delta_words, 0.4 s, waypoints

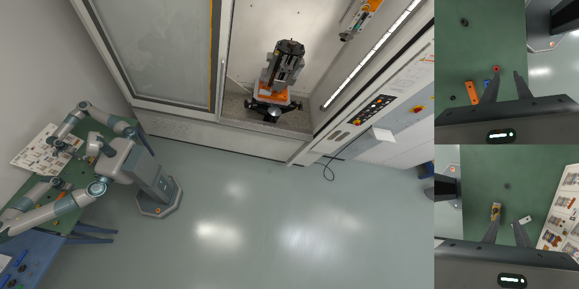R -1178 1320 643, 0 100 0, -98 0 19, 37. L -1111 1383 360, 0 100 1, 98 0 -19, 39. Base. Camera 1460, 5 85 52, 100 -5 0

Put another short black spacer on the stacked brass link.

R left 7 down 35 near 96 tipaway 0 L right 2 near 10 tipnear 1 B500500500
